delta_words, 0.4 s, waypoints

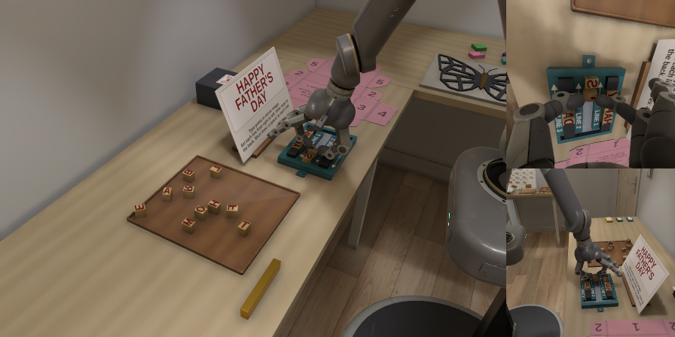R 155 650 888, -22 97 12, -85 -24 47, 16, tips 0 -22 158, 30 106 170, 0 18 160, -30 106 170. Camera 697, 0 63 78, 100 0 0

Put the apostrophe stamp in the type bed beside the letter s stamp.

R left 1 down 3 tipnear 2 tipright 4 close 15t500503498i500500500m500496499r500500500
